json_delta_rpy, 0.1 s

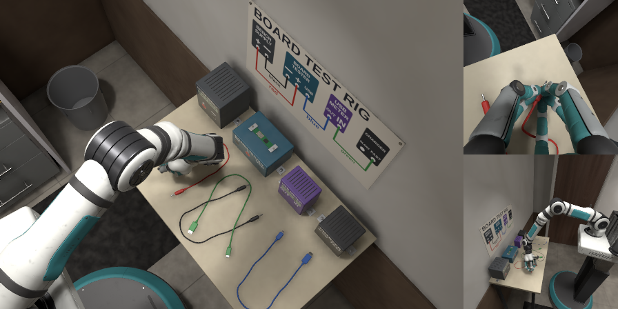R 493 291 58, -36 48 -80, 91 37 -19, 10, tips 0 -12 144, 11 -4 144, 6 9 144, -6 14 145, -13 -8 145. Base. Camera 385 -274 1369, 20 33 -92, 85 -53 -1

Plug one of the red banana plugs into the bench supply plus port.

{"arm": {"position": {"x": 6.9, "y": 4.8, "z": 6.0}, "rotation": {"roll": 0.3, "pitch": 0.4, "yaw": -6.0}, "grip": 0.00}}
